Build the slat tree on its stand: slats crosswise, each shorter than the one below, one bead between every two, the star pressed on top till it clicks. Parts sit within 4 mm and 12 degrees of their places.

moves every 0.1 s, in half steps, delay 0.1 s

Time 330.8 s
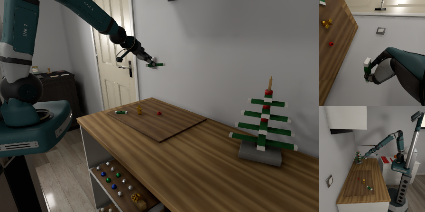C520 R491539509577564503495501600010t516529624i515564625m506545563e403457423

hold
B500500496
B500500488
B500500478
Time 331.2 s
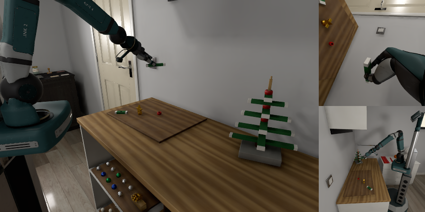C520 R493539508577564502497501600010t516529624i515564625m506545563e403457423

R502500498 B500500470
R502500498 B500500462
B500500455
B500500448
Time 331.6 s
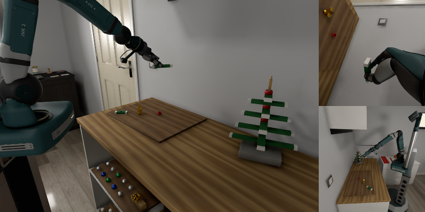C520 R503539494577564494508501600010t516529624i515564625m506545563e405457420

R502500498 B500500441
B500500435
B501500430
B501500426
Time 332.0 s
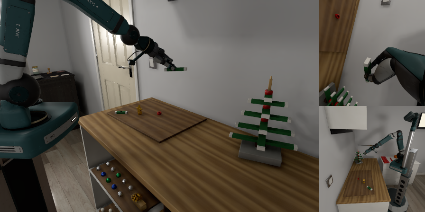C520 R517539468574564479526501597010t516529624i515564625m506545563e407457413

R500500498 B501500421
B501500419
B501500417
B501500416
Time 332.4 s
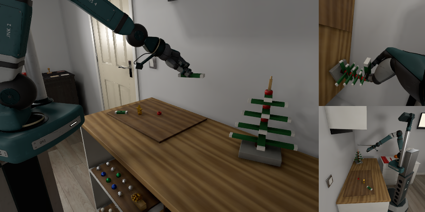C520 R528539432567564462548501588010t516529624i515564625m506545563e408457405

B501500416
B501500417
Rt500513496 B501500419
R500500498500500500500 B501500422
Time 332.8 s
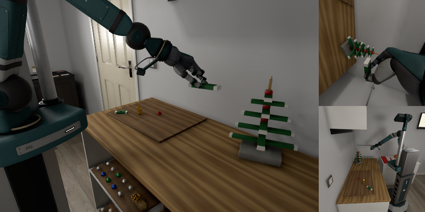C520 R530539393556564447568501573010t516529623i515564625m506545563e407457397

B501500425
R500498500 B501501430
B501501435
B501501441
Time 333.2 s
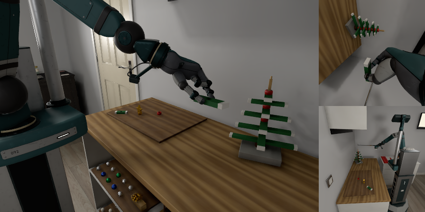C520 R524539360544564436582501557010t515529623i515564625m506545563e404457390

B501501447
R500500500 B500501455
B500501462
B501501471
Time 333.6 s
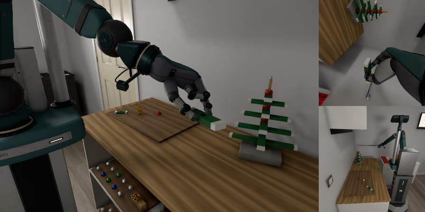C520 R516539340534564431589501545010t515529623i515564625m506545563e401457386

R500500502 B501501479
B501501487
R500500502 B503501495
B512501499
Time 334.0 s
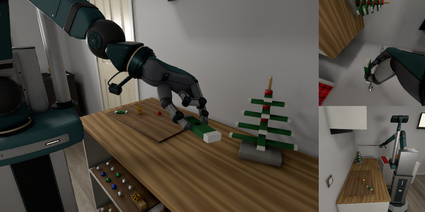C520 R513539334532564430591501541010t515529623i515564625m506545563e401457384

B527501499
B542500493
B548499489
B544499489
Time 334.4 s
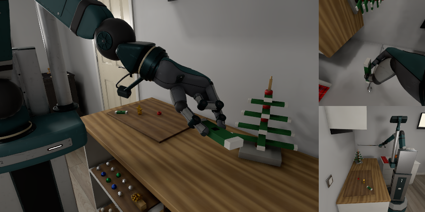C520 R522539322532564430590501543010t515529623i515564625m506545563e409457371

R498498504500500500500 B533499491
B517499492
B505499497
B499499509
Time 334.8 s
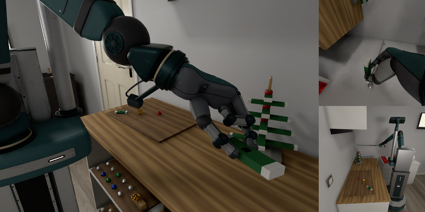C520 R526539312531564430591501541010t515529623i515564625m506545563e413457363

B499499521
B500499531
R500500500 B500499539
B500499546
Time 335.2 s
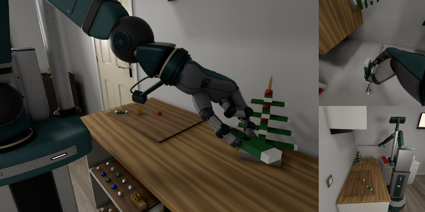C520 R531539324537564432588501548010t515529623i515564625m506545563e415457366

B500499553
R500500502 B500499559
B499499565
B499499570
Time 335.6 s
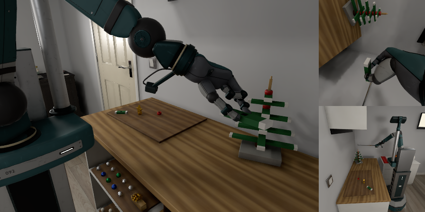C520 R539539350548564440578501563010t515529623i515564625m506545563e417457371

B500499574
B500499578
R502500500 B500499581
B500499583
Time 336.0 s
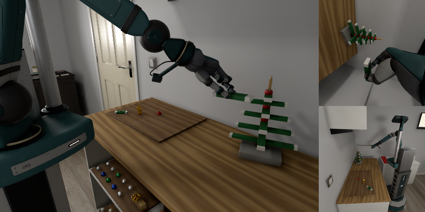C520 R543539386560564452562501579010t515529623i515564625m506545563e420457379

B500499584
B500499584
B500499583
B500499581
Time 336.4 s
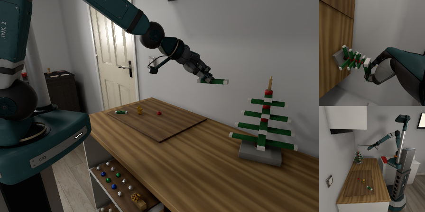C520 R537539425570564469540501592010t515529623i515564625m506545563e420457387

B500499579
B500499575
B500499571
B500499565
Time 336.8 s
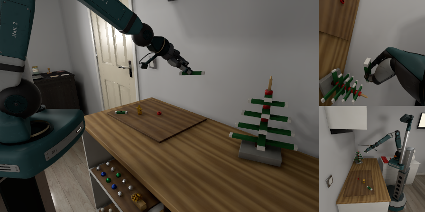C520 R524539458576564485519501598010t515529623i515564625m506545563e418457395

B500499559
B500499552
R500500498 B500499545
B501499538
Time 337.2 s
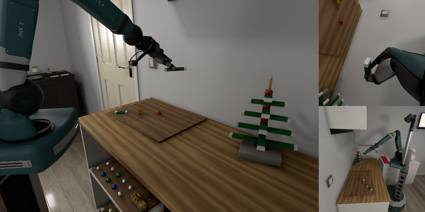C520 R511539479577564497503501600010t515529623i515564625m506545563e416457400

B501499529
B500499521
B500499512
R500498498
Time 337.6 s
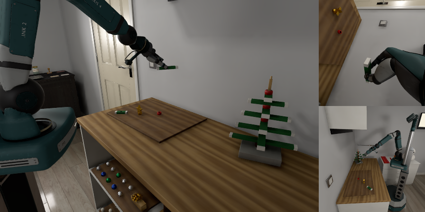C520 R504539487577564502496501600010t515529623i515564625m506545563e415457402

hold
hold
hold
R519498489500504500500 B500500500
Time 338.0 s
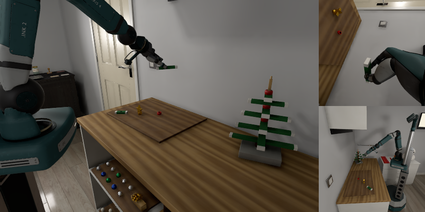C520 R504539487577564502496501600010t515529623i515564625m506545563e415457402

R545498475500510500500
R574496460500516500500
R595494446500520500500
R609494438500522500500
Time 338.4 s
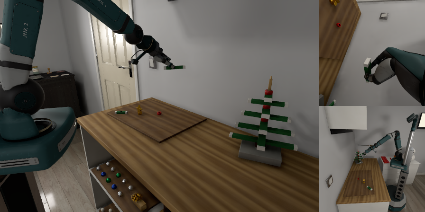C520 R518538479577564494507501600010t515529623i515564625m506545563e420458403

R614494433500522500500
R614494431500522498500
R614494431500520498500
R616494431500520500500
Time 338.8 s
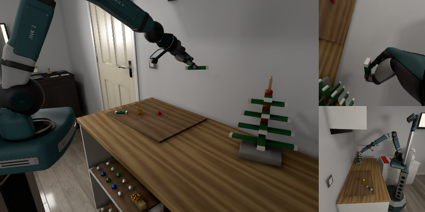C520 R542537466575564482522501597010t515529623i515564625m506545563e431462405

R616494431500520500500
R616494431500518498500
R616494431500518498500
R616496431500516498500
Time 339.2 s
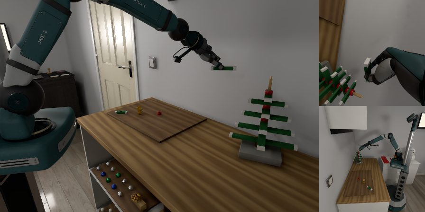C520 R566536452571564472536501593010t515529623i515564625m506545563e445469406

R614496433500516498500
R612496433500514498500
R605498438500514498500
R583498449500510498500
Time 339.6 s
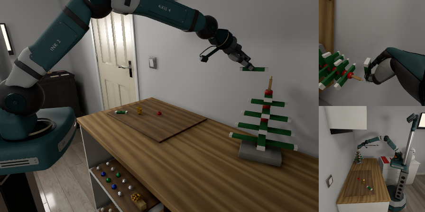C520 R590535438568564464546501589010t515529623i515564625m506545563e460481405

R558498465500506498500
R529498482
hold
R502498498500500500500
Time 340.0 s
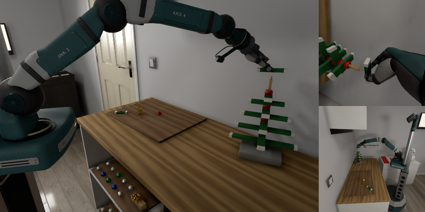C520 R598535433567564462548501587010t515529623i515564625m506545563e466488404

R500498498
hold
R500502500500500498500
R500514500
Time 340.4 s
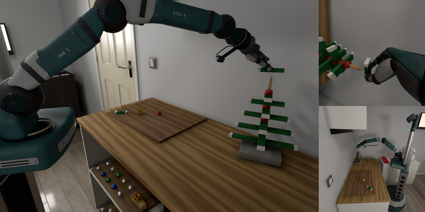C520 R598535433567564462549501587010t515529623i515564625m506545563e466488404

R502528500
R502532500
R500528500
R498522500
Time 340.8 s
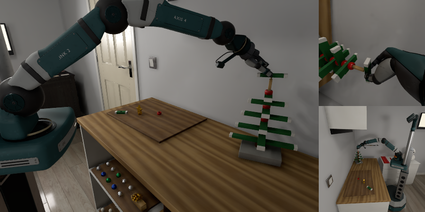C520 R598541433567564462549501587010t515529623i515564625m506545563e467489404

R500522500
R500534500
R500546500
R500540500
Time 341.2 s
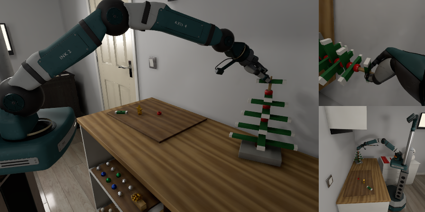C520 R598548433567564462549501587010t515529623i515564625m506545563e468490405

R500530500t501510498i502488497
R500518500t500503499i501496499
Rt500499500i500501500
Rt500497500i500503500
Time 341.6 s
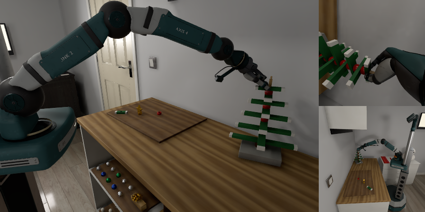C520 R598552433567564462549501587012t514527624i515565625m506545563e469492405

Rt500496500i500505500
Rt500492500i500509500m500501503
Rt501494501i500507500m500500506
Ri500504500
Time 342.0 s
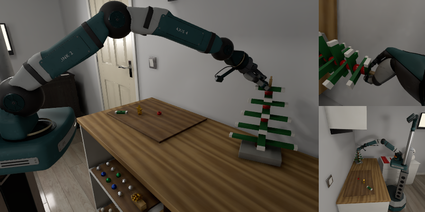C520 R598552433567564462549501587023t515521624i515573625m506545566e469492405

Rm500500506
Rm500499505
Rm500499505
hold
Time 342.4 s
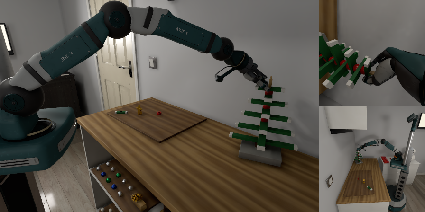C520 R598552433567564462549501587024t515520625i515574625m506543574e469492405

hold
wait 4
R488486507
R475474515502498500500
R463472526506500502500
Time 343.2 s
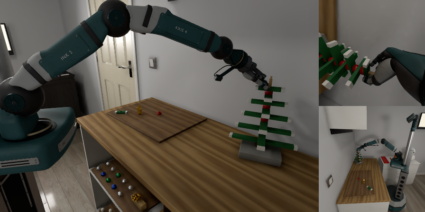C520 R596550435568564463548501588024t515520625i515574625m506543574e467489405

R456480535512502505500
R452488545519504509500
R447498555525508511500
R438514564531510514500
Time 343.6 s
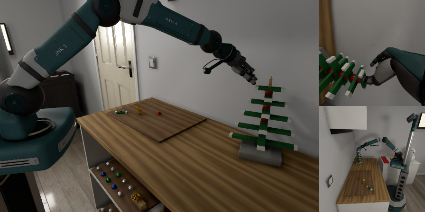C520 R585547444563572470551492586024t515520625i515574625m506543574e460482407

R430530572533510516500
R426540578535512518500
R424546580537512520500
R422550581535512520500
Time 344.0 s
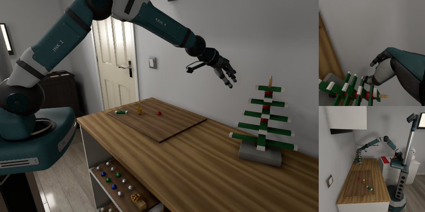C520 R569556460551585485560478577024t515520625i515574625m506543574e455478411

R422550581535512520500
R422552581535512522500
R422552581533512524500
R422554581531512524500
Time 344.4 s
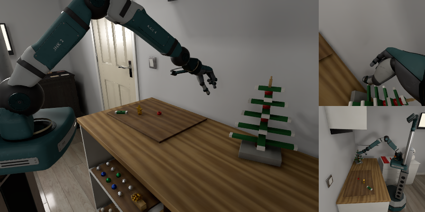C520 R552567478536593504571470564024t515520625i515574625m506543574e452478417

R422554581531512524500
R422554581531512524500
R424556578529512524500
R424556580530512526500
